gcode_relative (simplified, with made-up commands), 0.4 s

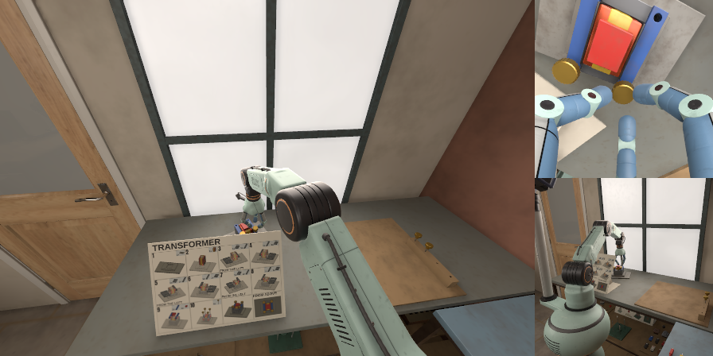R 628 180 130, -1 0 -100, 29 -96 0, 27, tips 0 -21 146, 19 8 146, -17 14 147. Base. Camera 57 198 734, 84 -11 -53, -13 -99 0

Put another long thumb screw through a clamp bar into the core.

G91 G1 X-0.5 Y-1.1 Z3.9 A0.0 B0.0 C0.0 S36.5
M100 (thumb) 0.0 -6.1 0.9
M100 (index) 5.0 4.3 0.8
M100 (middle) -5.7 1.3 0.0
